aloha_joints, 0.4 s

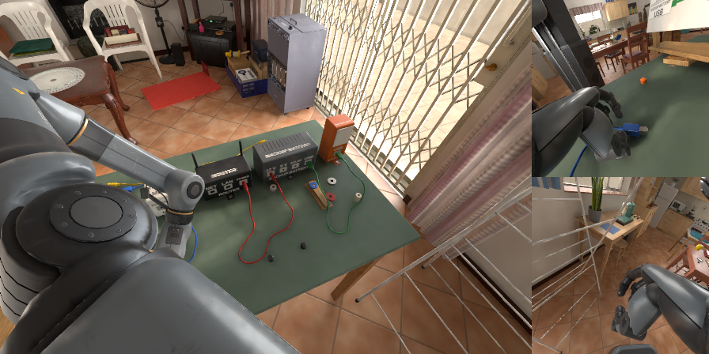R joints 92 85 -79 123 -92 115 -8, 415 -268 284, 28 -2 -96, -40 -91 -9, 7, tips 17 30 107, 25 63 109, 6 44 75, -13 40 67. L joints 58 101 -118 113 -70 69 51, 133 385 9, -31 22 -93, 75 65 -10, 12, tips 17 -27 107, 26 -66 109, 6 -44 75, -13 -40 66. Torso joints 664. Base. Head 35 50. Camera 113 44 614, 53 37 -77, 57 -82 0
[1.006, 1.763, -2.060, 1.967, -1.216, 1.207, 0.887, 0.12, 0.017, -0.027, 0.107, 0.026, -0.066, 0.109, 0.006, -0.044, 0.075, -0.013, -0.040, 0.066, 1.603, 1.491, -1.385, 2.153, -1.608, 2.002, -0.140, 0.08, 0.017, 0.030, 0.107, 0.025, 0.063, 0.109, 0.006, 0.044, 0.075, -0.013, 0.040, 0.067, 0.664, 0.000, 0.000, 0.000, 0.611, 0.874]

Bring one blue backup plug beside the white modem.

[0.979, 1.729, -2.066, 1.920, -1.178, 1.183, 0.877, 0.12, 0.017, -0.027, 0.108, 0.026, -0.067, 0.109, 0.006, -0.044, 0.075, -0.013, -0.040, 0.067, 1.605, 1.486, -1.384, 2.151, -1.607, 2.005, -0.136, 0.08, 0.017, 0.029, 0.107, 0.025, 0.063, 0.109, 0.006, 0.044, 0.075, -0.013, 0.040, 0.066, 0.664, 0.000, 0.000, 0.000, 0.610, 0.874]
